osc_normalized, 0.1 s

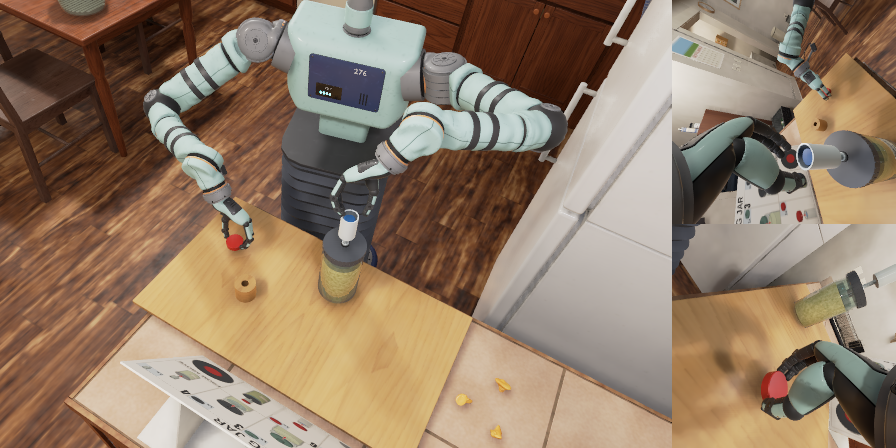R 451 -159 959, 25 -6 -97, 22 98 0, 36, tips 13 15 104, 18 63 105, 4 64 105. L 493 113 1216, 36 7 -93, -17 98 1, 33, tips 13 -16 105, 18 -62 105, 3 -62 105. Base. Camera 1126 164 1930, -63 -8 -77, -24 97 10

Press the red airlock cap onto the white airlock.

[0.010, 0.065, 0.110, -0.001, -0.001, 0.019, 0.47, 0.000, 0.000, 0.000, 0.000, 0.000, 0.000, 0.000, 0.000, 0.000, 0.097, 0.080, 0.027, -0.004, -0.005, -0.013, 0.19, 0.000, 0.000, 0.000, 0.000, 0.000, 0.000, 0.000, 0.000, 0.000, 0.000, 0.000, 0.000]
